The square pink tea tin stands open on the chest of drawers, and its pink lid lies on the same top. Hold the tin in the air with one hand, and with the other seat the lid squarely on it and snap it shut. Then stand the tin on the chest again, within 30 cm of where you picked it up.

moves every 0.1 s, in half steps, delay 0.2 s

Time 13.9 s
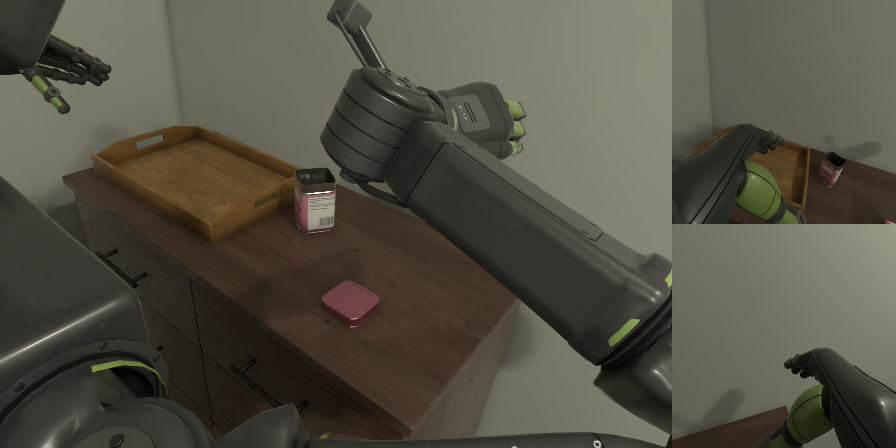C532 R537545372507562578591464521096t515488623i521606624m504606625r487607622l472604602e558550276 L411550419577564504490519402096t515512623i521394624m504394625r487393622l472396602e336593395

R502500500 L502498500
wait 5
R501498498
hold
R501498498
hold
hold
R499516502499496502500 L516508515498496500500
R495536505495490503500 L534518533498494499500
R492558510491484504500 L554528553496492499500
R488570511489480505500 L567534564496488499500
R487576513487480507500 L572538571495486497500
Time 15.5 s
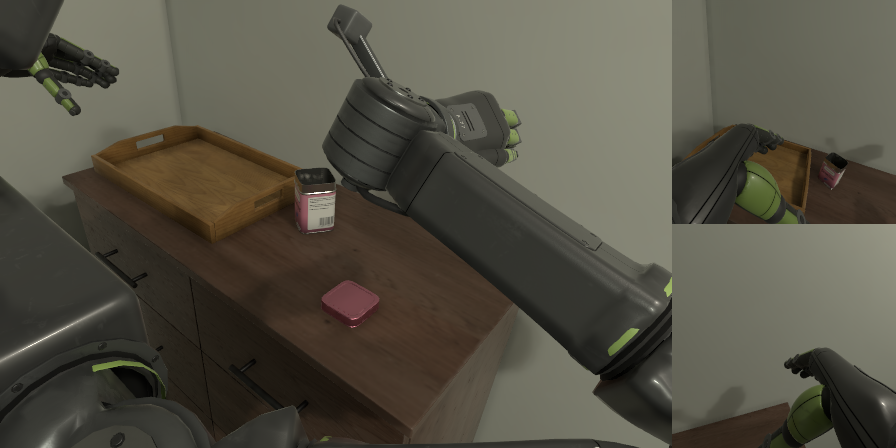C532 R536549373503564577590465525096t515488623i521606624m504606625r487607622l472604602e558552275 L414552422577564505492517402096t515512623i521394624m504394625r487393622l472396602e336593394

R485576514487480507500 L572538569495486497500
R485576514487478507500 L575540565493486497500
R484576512487478507500 L578542560493486497500
R486576511487480507500 L583546548495484497500
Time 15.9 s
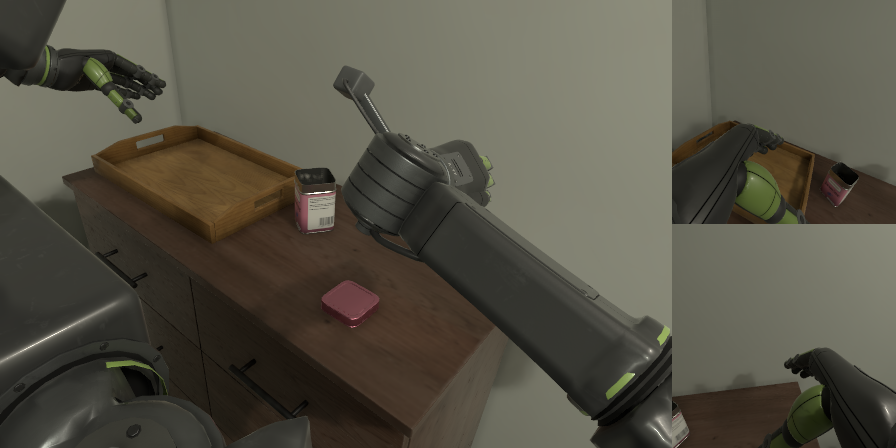C532 R532565376490570570587472541096t515488623i521606624m504606625r487607622l472604602e559559273 L429561437577563509501513401096t515512623i521394624m504394625r487393622l472396602e335585397

R484574512489480507500e501522498 L589548539495484495500
R484576512489478507500 L592550526493484496500e557368550
R484576512487478505500 L594552515493484497500e583378556
R485576514487480505500 L596554504493486497500
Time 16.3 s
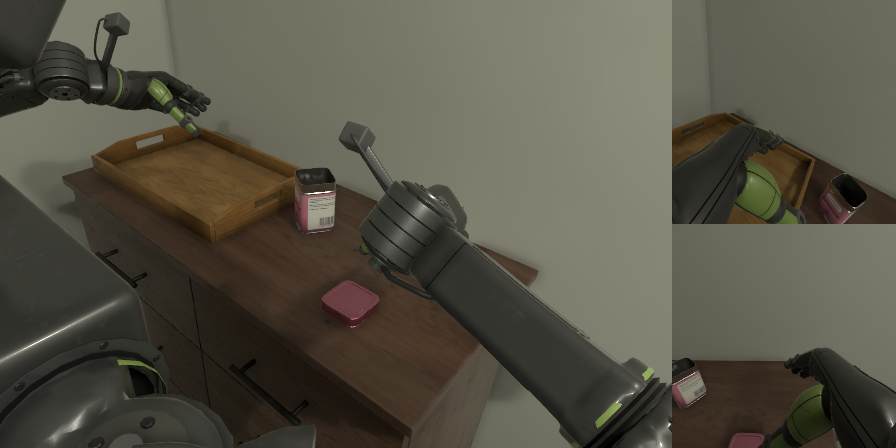C532 R528582379476576561580480556096t515488623i521606624m504606625r487607622l472604602e559565272 L446571448577562514512508401096t515512623i521394624m504394625r487393622l472396602e339564405

R485572514489480507500 L594552498493486497500
R486564511489482507500 L582546497495488497500
R487552507491486504500 L565536497497490497500
R489536505494490501500 L544526496497492497500
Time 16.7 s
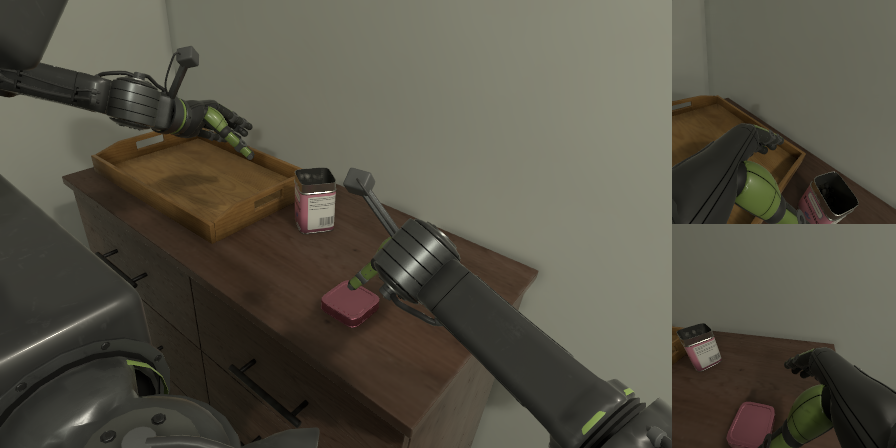C532 R524599382464579549571489570096t515488623i521606624m504606625r487607622l472604602e559571273 L466583451576562519523503403096t515512623i521394624m504394625r487393622l472396602e360541417

R490524502496492501500 L530516497498494499500
R496510501 L514506499
hold
hold
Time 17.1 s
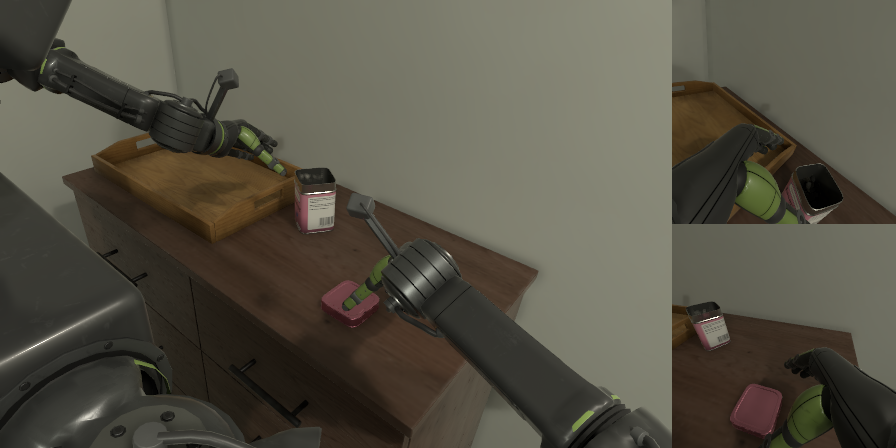C532 R522608383458581541565494576096t515488623i521606624m504606625r487607622l472604602e559574275 L477590450575562523528500404096t515512623i521394624m504394625r487393622l472396602e377537422

hold
hold
hold
R498496499 L498496499
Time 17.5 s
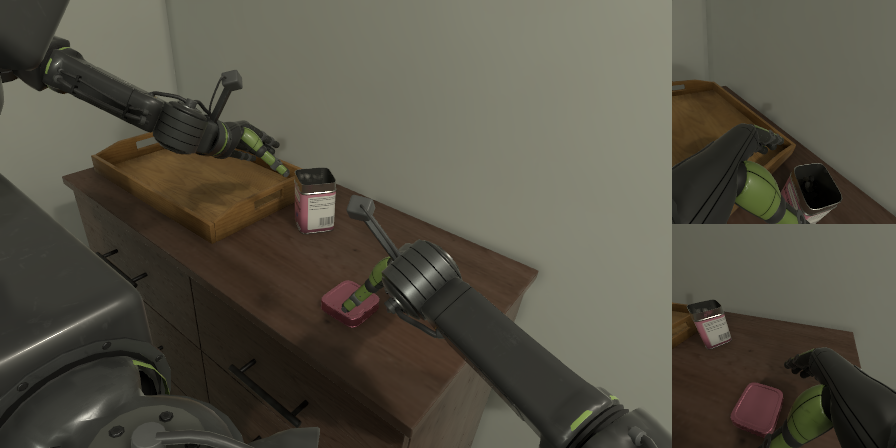C532 R522609383458581541564495576096t515488623i521606624m504606625r487607622l472604602e559574275 L478590450575562523529500404096t515512623i521394624m504394625r487393622l472396602e378537422

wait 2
R498498499 L499498496
hold
L500496498
hold
Re500500502 Le498508499
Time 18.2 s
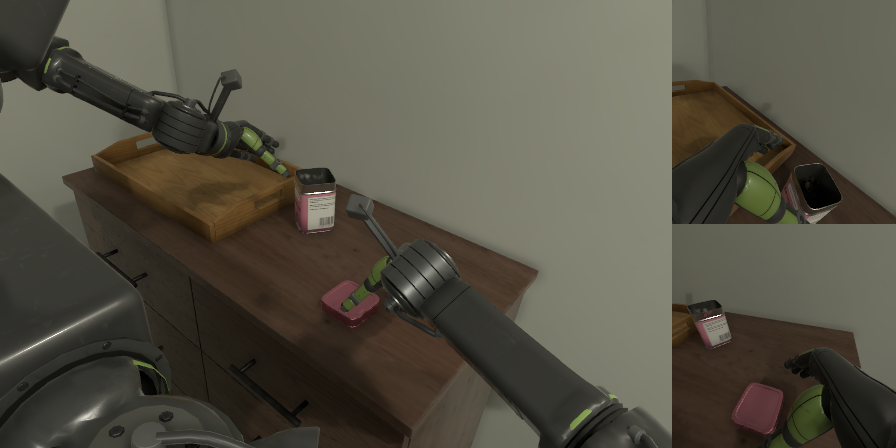C532 R522608383458581541564495576096t515488623i521606624m504606625r487607622l472604602e559574276 L477590450575562523529500404096t515512623i521394624m504394625r487393622l472396602e377537422

R500496500e502504501 Le495514497
Re500510502 Le494516493
Re500514502 L500494498e494516491
Re500518502 Le494520491
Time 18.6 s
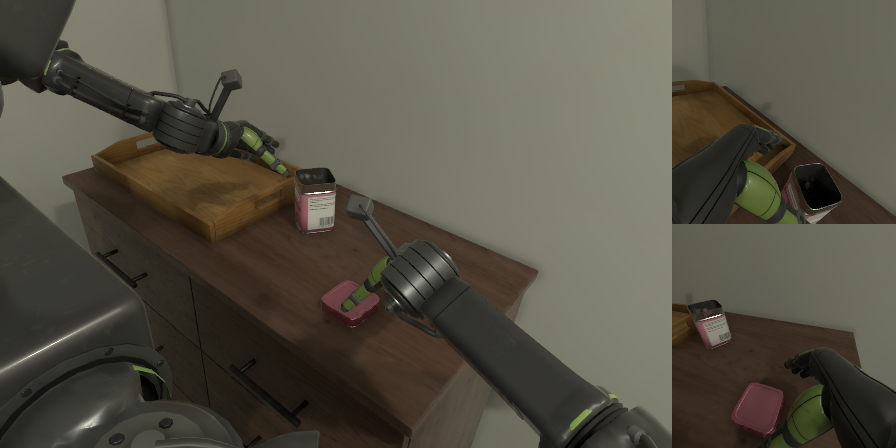C532 R522608383458581541564495576096t515488623i521606624m504606625r487607622l472604602e559574276 L478590450575562523529500404096t515512623i521394624m504394625r487393622l472396602e377539422

Re500520502 Le492522492
Re500520502 Le492524492
R500498498e500520502 Le491524490
Re501522504 L498498499e493526489
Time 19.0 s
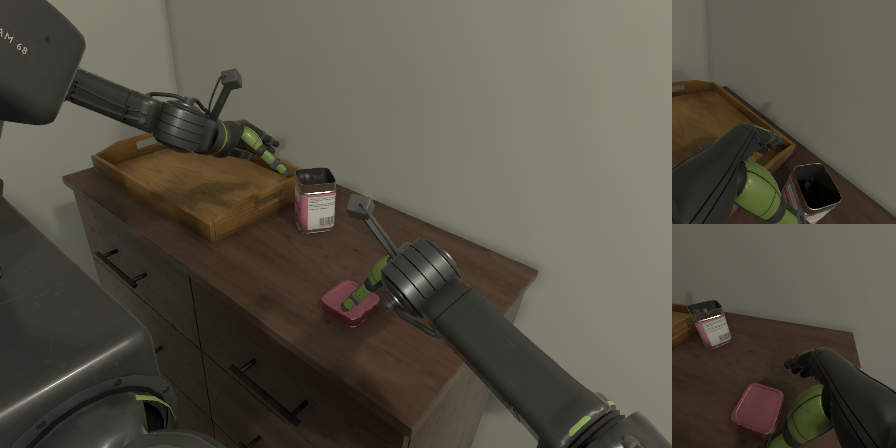C532 R522608383458581541564495576096t515488623i521606624m504606625r487607622l472604602e559578276 L478590450575562523529500404096t515512623i521394624m504394625r487393622l472396602e375543420

Re501522504 Le494526491
Re499520504 Le496524493
R500500500e499518504 L500498498e496520493
Re499514504 Le498518492
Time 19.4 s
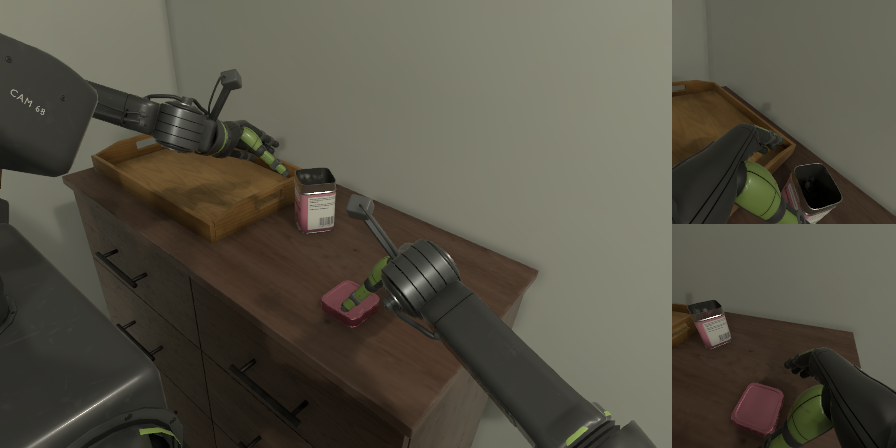C532 R522608383458581541564495576096t515488623i521606624m504606625r487607622l472604602e560583277 L477590450575562523529500404096t515512623i521394624m504394625r487393622l472396602e374548418

hold
Re500508502 Le500510498
hold
hold
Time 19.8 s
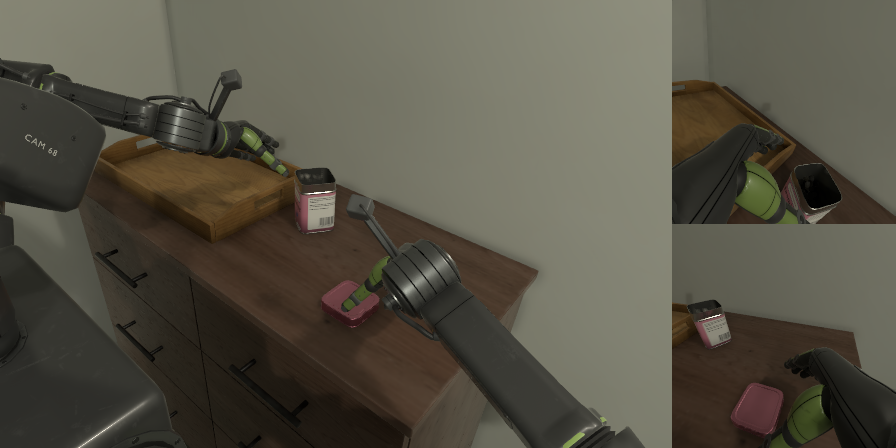C532 R522608383458581541564495576096t515488623i521606624m504606625r487607622l472604602e559586277 L478590450575562523529500404096t515512623i521394624m504394625r487393622l472396602e373552416

hold
hold
R491508506492500492500t500502501i500498501m500498500r500498500l500498501 L515518503t500498501i500502501m500502500r500502500l500502501
R481518517484502483500t500504501m500499500r500497500 L532534507t500496501i500505501m500505500r500505500l500503502
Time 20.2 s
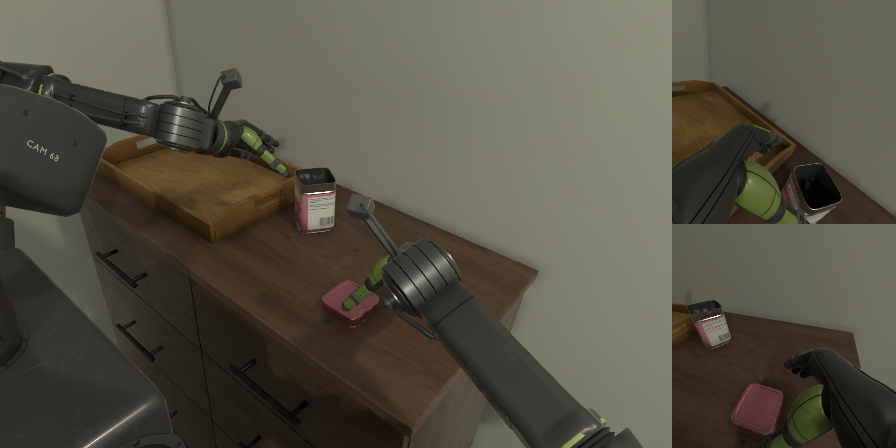C532 R522608383458581541564494576096t515488623i521606624m504606625r487607622l472604602e559586277 L478590450575562523529500404096t515512623i521394624m504394625r487393622l472396602e373553416

R475524526478502476500t500508502i500496501m500498500 L545548510t500496501r500505500
R474526529477502473500t500501500i500499500m500498500 L550554511t500496501i500502501m500501500l500502501
R472528529475502471500 L547558509t500498500m500502500
R471528527475502473500i500501500 L539560509t500499500m500501500
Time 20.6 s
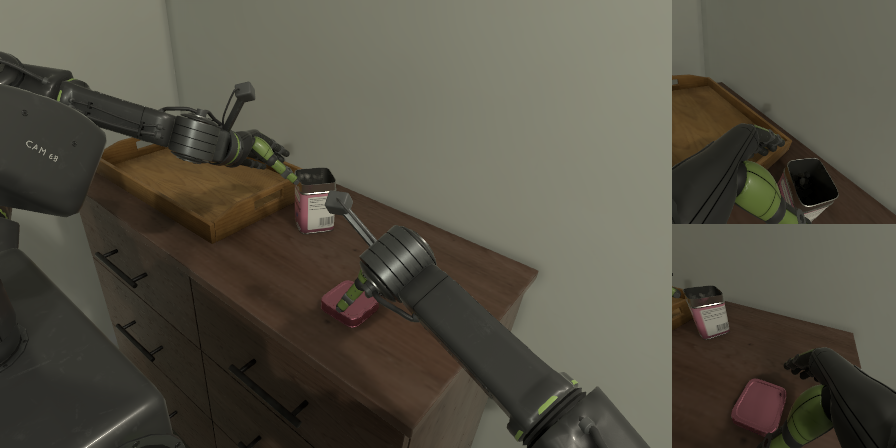C532 R519612386467588533565496576096t515492624i521603625m504605625r488604622l472602603e559584288 L484596452575562523529500404095t515509624i521399625m504398625r488398622l472398604e380553418

R478530522482502477500 L526554506500498498500i500501500
R487534513488502484500t500499500 L517546502
R493530504494500493500 L510532500500500500500
R498524499 L506520499
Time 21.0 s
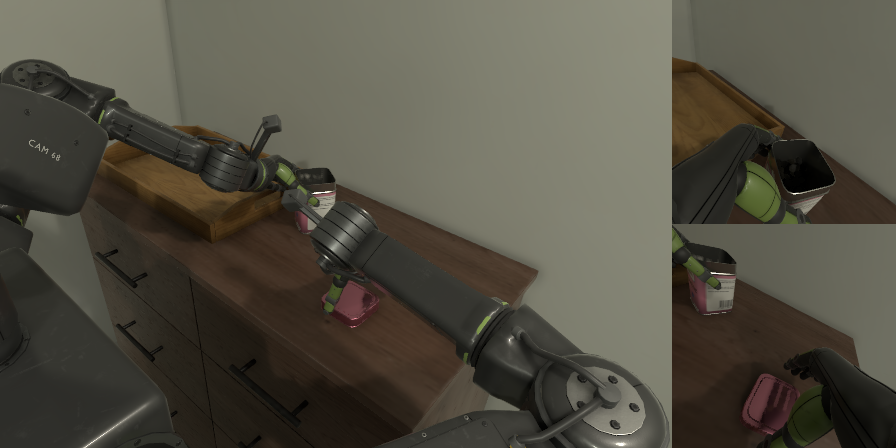C532 R514619392485597517565497576096t515491624i521604625m504603625r488604622l472602603e554579306 L492609454575562523529500404092t515507624i521399626m504399625r488398622l472399604e392557422

R499512496
L500502498
hold
L500498498
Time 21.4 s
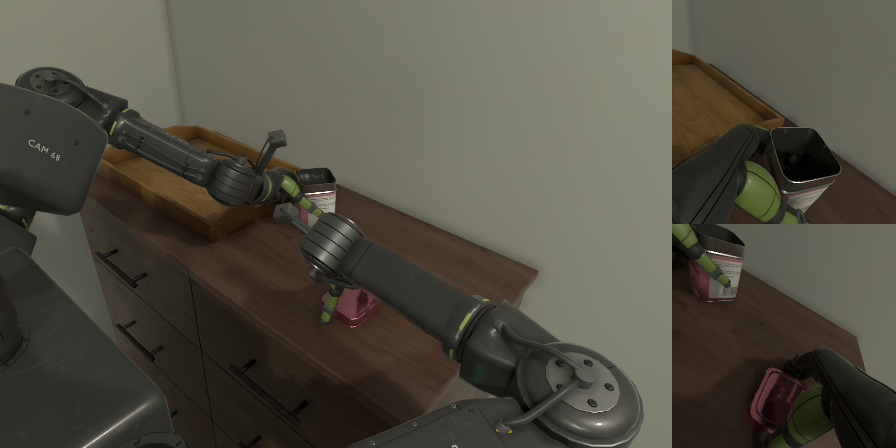C532 R514625393488598515565497576096t515490624i521603625m504603625r488604622l472602603e553580309 L494614454575562523529500404093t515507624i521399625m504399625r488398622l472399604e394559423

hold
hold
hold
L501496498
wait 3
Rt500507500i500496500m500495500r500495500l500499501 Lt500494500m500505500r500505500
hold
Rt500506500i500495500m500495500r500495500 Lt500495500m500505500r500505500
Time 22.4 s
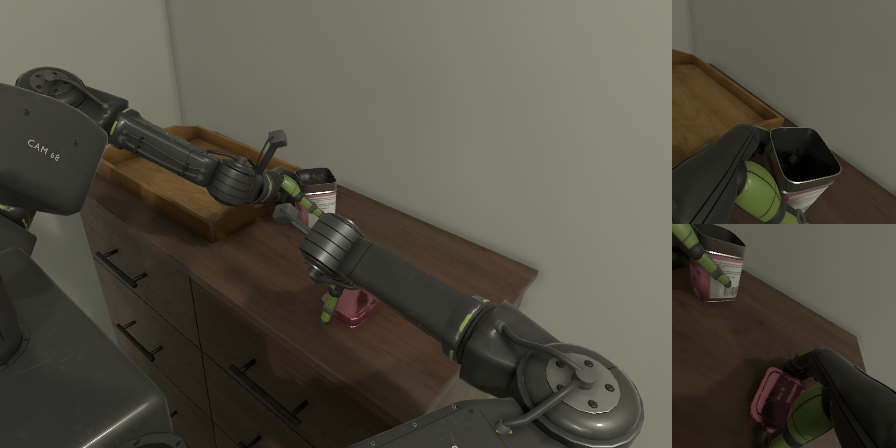C532 R514625393488598515565497576096t515490624i521603625m504604625r488604622l472602603e553580309 L494614454575562523529500404093t515507624i521399625m504399625r488398622l472399604e394559423

Rt500506500i500496500m500494500r500495500l500497501 Lt500495500m500505500r500505500
Rt500507500i500495500m500494500r500495500l500497502 Lt499494500m500505500r500505500
Ri500495500m500494500r500495500 Lm500505500r500505500l500496498
Rt500501500i500501500m500494500r500495500l500501500 Lt500495500m500505500r500505500
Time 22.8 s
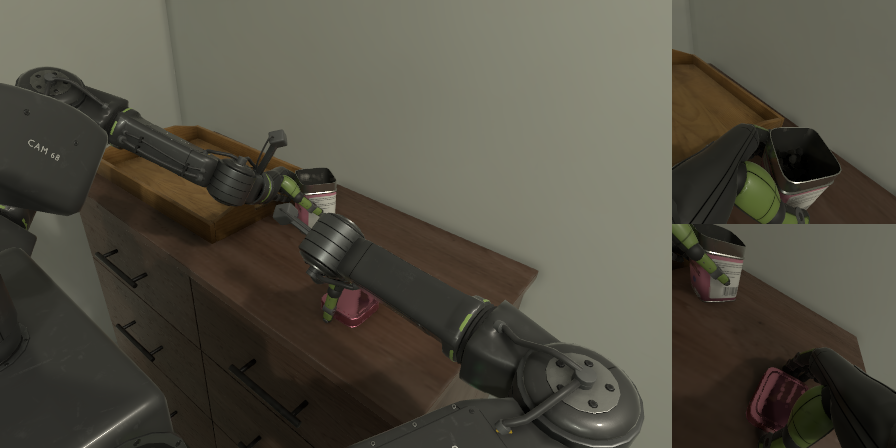C532 R514625393488598515565497576085t515498624i521597625m504599625r488598622l472601604e553580309 L494614454575562523529500404083t515500624i521399625m504405625r488404622l472399604e394559423

Ri500501500m500499500r500495500l500499500 Lt500495500m499500500r500505500
Rt500508501i500497501r500499500l501492503 Lt500499500m500499500r500505500
Rt500514501i500494501m500499501 Lt500487500i500507502m500503500r500499500
Rt500516501i500492501m500497501r500498500 Lt501474498i500514503m500508500l500501501
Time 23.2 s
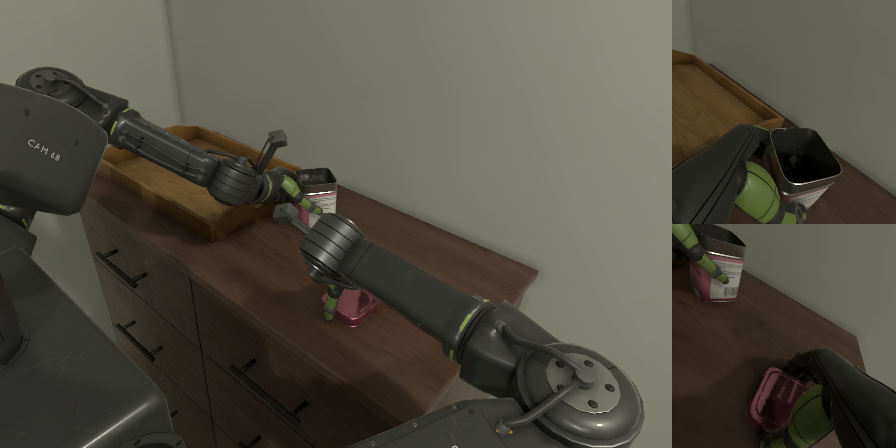C532 R514625393488598515565497576080t515500624i521596625m504594625r488592622l472599605e553580309 L494614454575562523529500404076t515495624i521399625m504409625r488411621l472396602e394559423

Rm500496500 Lt502463494i499519502m500511499
Rt500513500 Lt502465494i499515501r500504500
Lt502465494m500512499r500507500
Li500510501r500508500
